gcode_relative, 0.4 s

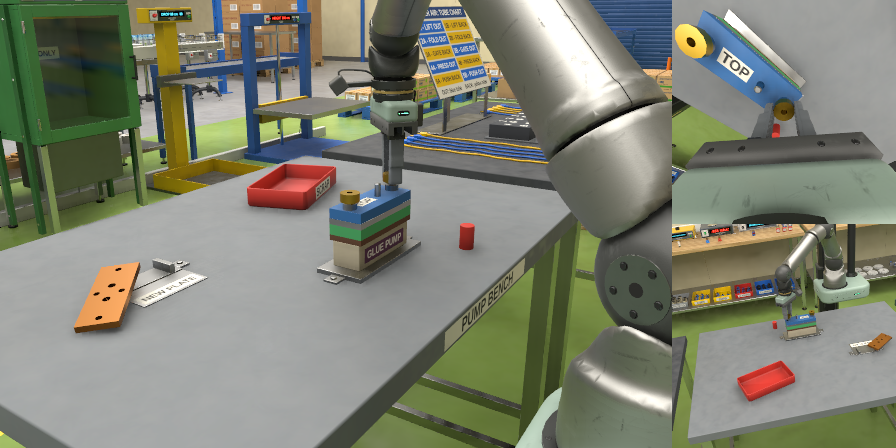R 498 -389 127, 0 0 -100, 71 -70 0, 28. Base. Camera 6 487 383, 54 -78 -32, -83 -56 -1

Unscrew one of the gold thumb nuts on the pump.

G91 G1 X0.1 Y-0.3 Z-0.7 A0.0 B0.0 C50.3 S0.3
